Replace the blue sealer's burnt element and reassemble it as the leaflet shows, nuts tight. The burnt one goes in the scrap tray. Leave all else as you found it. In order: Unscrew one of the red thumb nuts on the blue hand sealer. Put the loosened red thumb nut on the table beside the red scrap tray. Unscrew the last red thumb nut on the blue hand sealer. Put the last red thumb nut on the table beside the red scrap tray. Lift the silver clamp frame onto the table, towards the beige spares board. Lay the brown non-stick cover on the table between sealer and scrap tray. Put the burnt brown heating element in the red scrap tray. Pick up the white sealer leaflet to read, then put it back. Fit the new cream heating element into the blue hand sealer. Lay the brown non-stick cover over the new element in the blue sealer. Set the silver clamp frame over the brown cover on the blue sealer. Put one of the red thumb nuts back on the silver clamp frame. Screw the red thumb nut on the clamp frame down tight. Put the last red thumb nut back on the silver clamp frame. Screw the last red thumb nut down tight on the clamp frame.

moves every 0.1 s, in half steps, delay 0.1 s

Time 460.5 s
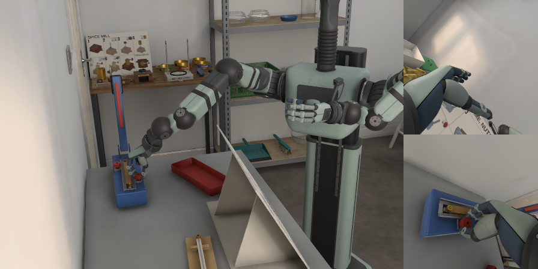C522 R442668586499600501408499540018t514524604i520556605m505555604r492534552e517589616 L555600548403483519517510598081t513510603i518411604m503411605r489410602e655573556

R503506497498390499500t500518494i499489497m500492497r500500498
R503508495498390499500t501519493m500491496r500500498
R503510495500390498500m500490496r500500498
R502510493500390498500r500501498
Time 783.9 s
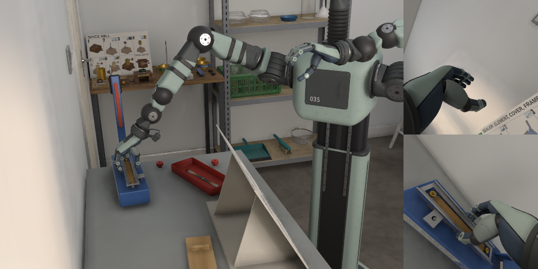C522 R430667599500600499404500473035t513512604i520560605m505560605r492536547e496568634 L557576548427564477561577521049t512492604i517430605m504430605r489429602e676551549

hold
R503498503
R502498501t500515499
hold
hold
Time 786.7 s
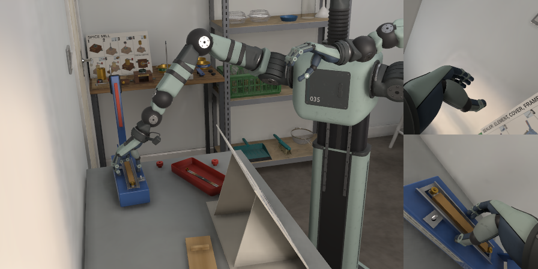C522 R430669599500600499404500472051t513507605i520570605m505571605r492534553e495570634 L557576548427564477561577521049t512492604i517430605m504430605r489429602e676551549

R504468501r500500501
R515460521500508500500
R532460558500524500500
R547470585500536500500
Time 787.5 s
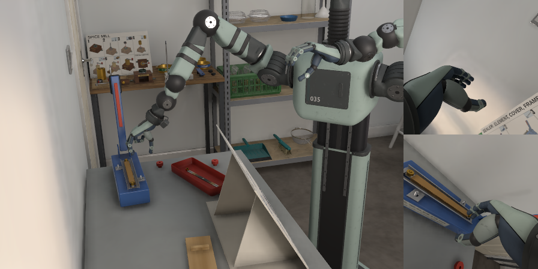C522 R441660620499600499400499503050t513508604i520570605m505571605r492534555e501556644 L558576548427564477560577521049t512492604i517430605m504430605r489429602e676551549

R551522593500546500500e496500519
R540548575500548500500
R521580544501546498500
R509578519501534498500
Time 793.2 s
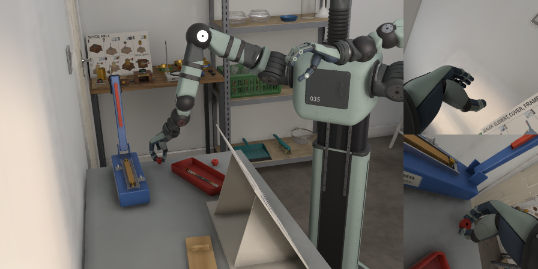C522 R451678641499600499413499549019t513521604i520553606m505553605r492535547e495567642 L557576548427564477561577521049t512492604i517430605m504430605r489429602e676551549

Ri499492497
hold
hold
R501476498500474500500
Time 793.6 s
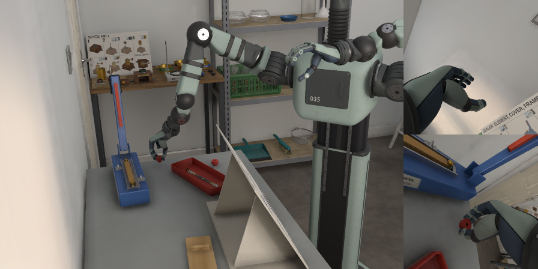C522 R451677641499600500413499549019t513521604i521553605m505553605r492536547e495566642 L557576548427564477561577521049t512492604i517430605m504430605r489429602e676551549

R502454493500446500500
R502452483500436500500
R499464471500434500500
R494474456500434500500
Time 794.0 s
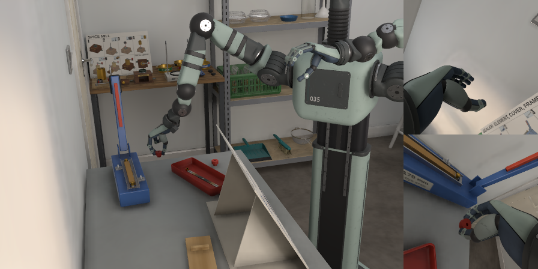C522 R451670639499600500402499521019t513521604i521552605m505553605r492536547e499559649 L557576548427564477561577521049t512492604i517430605m504430605r489429602e676551549

R494482448500434500500e504494534
R493486446500434502500e499502529
R493488444500434502500e494508520
R493488444500434500500
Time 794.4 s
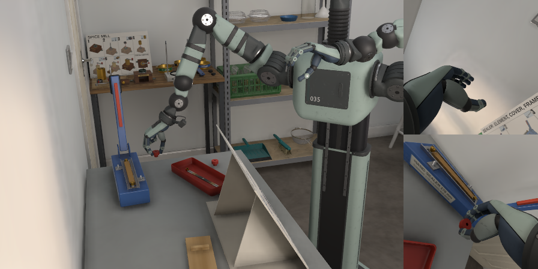C522 R449666629499600500404499473019t512521604i521552605m505553605r492536547e500557656 L557576548427564477561577521049t512492604i517430605m504430605r489429602e676551549

R492488442500434500500
R492488442500434500500t503512497m500496499
R492488442500434500500
R492490442500434500500
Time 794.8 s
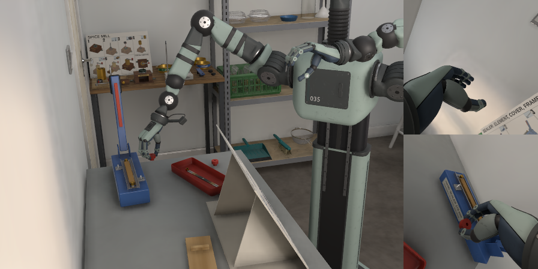C522 R447664617499600501427500432019t513521604i521552605m505553605r492536547e498559657 L557576548427564477561577521049t512492604i517430605m504430605r489429602e676551549

R493490444500434500500
R493488444500434500500
R493488444498434500500
R492490442498434500500
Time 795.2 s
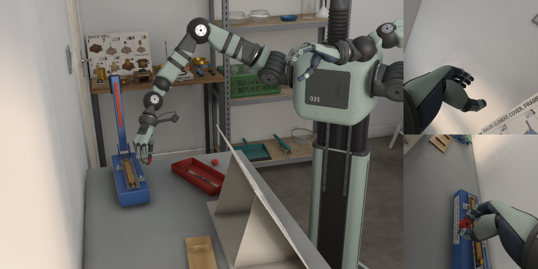C522 R445662605499600501468501405019t514521604i521553605m505553605r492536547e495566653 L557576548427564477561577521049t512492604i517430605m504430605r489429602e676551549

R490490443500436498500
R490488443500434500500
R494490448500438500500
R497504470500462500500
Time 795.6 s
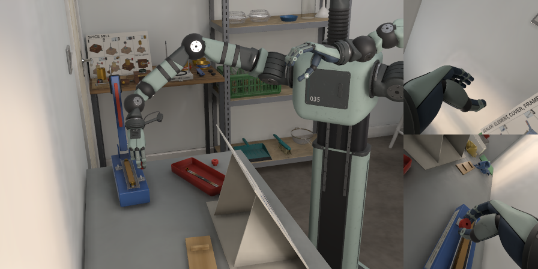C522 R442660592500600501516501401019t514521604i521553605m505553605r492536547e490579646 L557576548427564477561577521049t512492604i517430605m504430605r489429602e676551549

R501516494
R502510501498498500500
hold
R504498501
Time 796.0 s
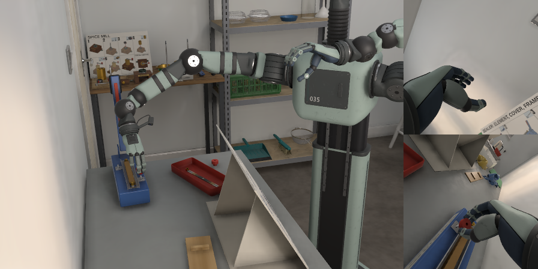C522 R442663588500600501533501405019t514521604i521553605m505553605r492536547e488589643 L557576548427564477561577521049t512492604i517430605m504430605r489429602e676551549

hold
Rt500512497i498492498
hold
hold
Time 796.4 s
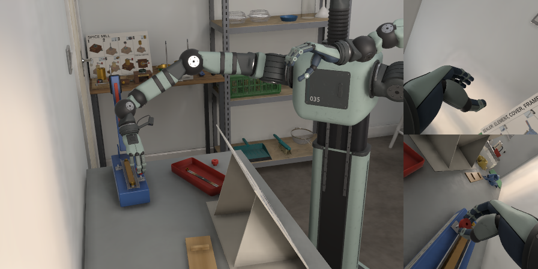C522 R442663588500600500533500406019t514521604i521553605m505553605r492536547e488589643 L557576548427564477561577521049t512492604i517430605m504430605r489429602e676551549

hold
R504500499
R504504499
R504506501
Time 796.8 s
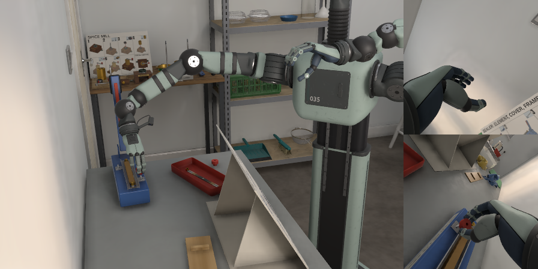C522 R442663588500600500533500405019t513521604i520553606m505553605r492536547e488589643 L557576548427564477561577521049t512492604i517430605m504430605r489429602e676551549

R502506501
R502506501
hold
hold
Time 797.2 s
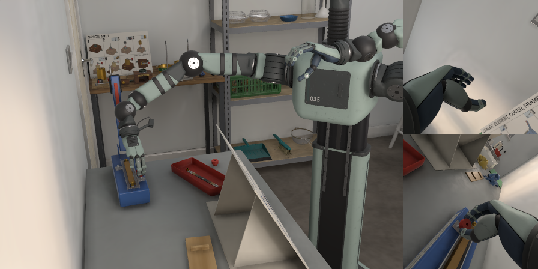C522 R442665588500600500533500406019t513521604i520553606m505553605r492536547e487591642 L557576548427564477561577521049t512492604i517430605m504430605r489429602e676551549

hold
hold
R504502501
R504504501
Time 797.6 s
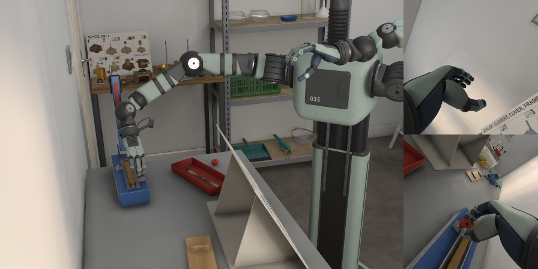C522 R442665588500600500533500405019t513521604i520553606m505553605r492536547e487591642 L557576548427564477561577521049t512492604i517430605m504430605r489429602e676551549

R504504501
R504502501
hold
R502498501
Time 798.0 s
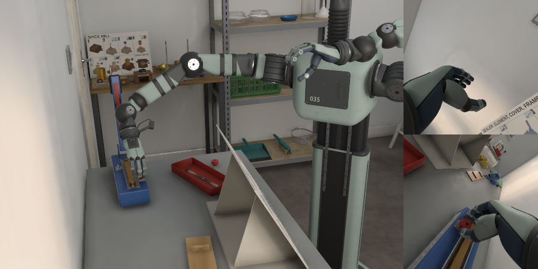C522 R442666588500600500533500405019t513521604i520553606m505553605r492536547e487591642 L557576548427564477561577521049t512492604i517430605m504430605r489429602e676551549

hold
hold
R502498501500506500500t502514496i498491497m500495498
R502500501500516500500t503516496i498490497m500494498
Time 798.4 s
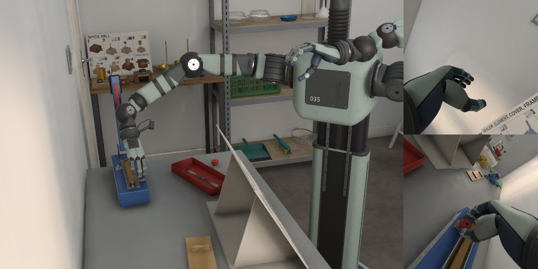C522 R442666588500600500533500406019t513522604i520553606m505553605r492536547e487592642 L557576548427564477561577521049t512492604i517430605m504430605r489429602e676551549

R504500499500532500500
R504500499500550500500
R502500500500570500500
R502500501500584500500
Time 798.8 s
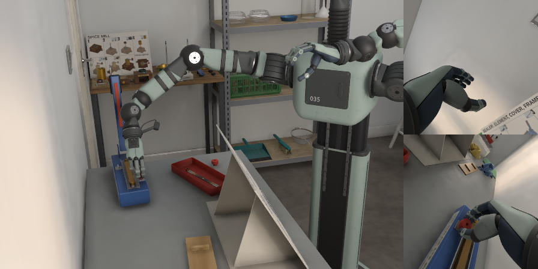C522 R442666588500600500511500401018t513521604i520552606m506552605r492536547e489584643 L557576548427564477561577521049t512492604i517430605m504430605r489429602e676551549

R502500501502592500500
R502500501502596500500e522450491
R502500501502592501500
R502500501500586502500
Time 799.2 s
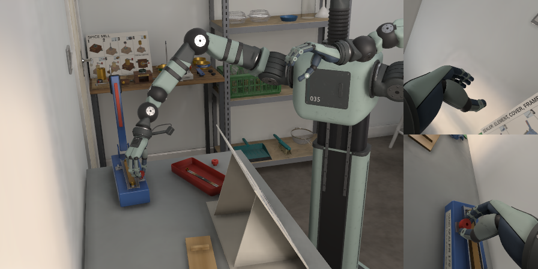C522 R441666588500600500448500414018t513521604i520552606m506552605r492536547e493571642 L558576548427564477561577521049t512492604i517430605m504430605r489429602e676551549

R502500501500580500500
R502500501500576500500
R502500500502578500500
R502500500502584500500
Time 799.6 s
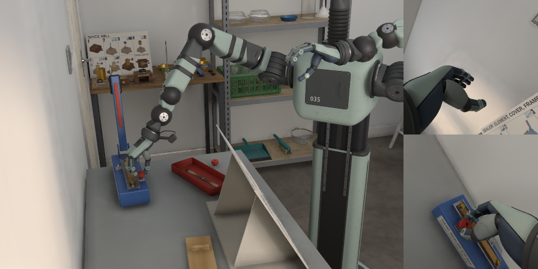C522 R441666588500600500409500458018t513521605i520552606m506552605r492536547e497567634 L558576548427564477561577521049t512492604i517430605m504430605r489429602e676551549

R502500501500590500500
R502500501500594502500
R502500501502588501500
R500498502502580501500
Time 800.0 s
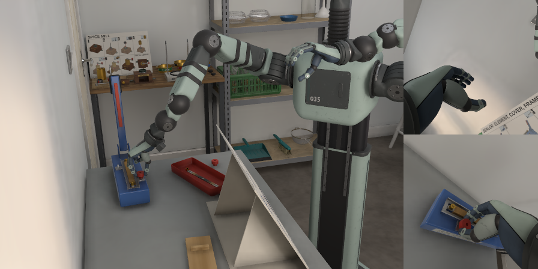C522 R442666588500600500402500521018t513521605i520552606m506552605r492536547e501571620 L558576548427564477560577521049t512492604i517430605m504430605r489429602e676551549

R500498502500568500500
R500498502500556500500
R500498502500534500500
hold
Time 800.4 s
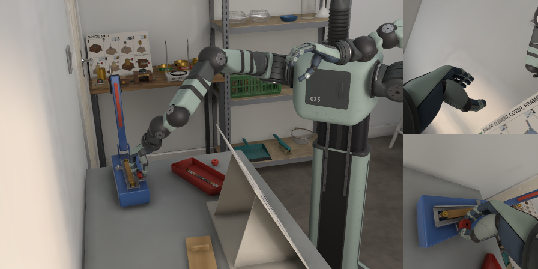C522 R442667588500600500425500566018t513521605i520552606m506552605r492536547e505582608 L558576548427564477560577521049t512492604i517430605m504430605r489429602e676551549

hold
R500500502498498500500t502513497i499493498m499496498
R502500501500494500500t501504499i500498499m500498499
R502500501500482500500t500499500i500501500m500501500
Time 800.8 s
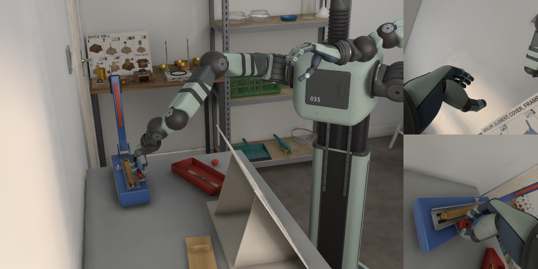C522 R442667588500600500428500570019t512521605i520552606m505553605r492536547e505584607 L558576548427564477560577521049t512492604i517430605m504430605r489429602e676551549

R502500501500466500500
R502500500498448499500t500499500i500501500m500501500
R502500500500434498500m500501500
R502498500500420498500t500497500i500503500m500503500
